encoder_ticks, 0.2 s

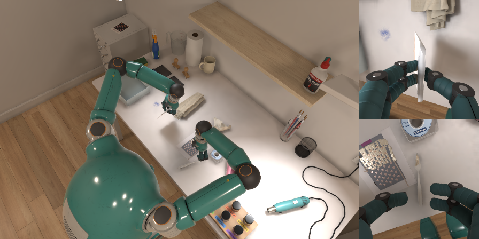R joints 126 47 -94 108 -78 73 15, 441 -33 119, 0 0 -100, -35 -94 0, 29, tips 0 -24 129, 12 22 131, -12 22 131. L joints 123 73 -98 111 -85 90 -27, 476 271 139, -1 30 -95, 2 -95 -30, 0, tips 0 9 145, 12 -6 145, -12 -6 145. Torso joints 401. Base. Camera -47 -418 1305, 38 42 -82, 77 -64 3
3476,2587,975,3278,1163,2878,2215,29,0,-24,129,12,22,131,-12,22,131,3446,2874,933,3311,1081,3069,1745,0,0,9,145,12,-6,145,-12,-6,145,401,0,0,2048

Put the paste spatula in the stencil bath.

3458,2569,962,3302,1130,2854,2250,28,0,-23,129,12,22,131,-12,22,131,3446,2873,933,3311,1081,3069,1744,0,0,-17,128,12,15,133,-12,16,133,401,0,0,2048
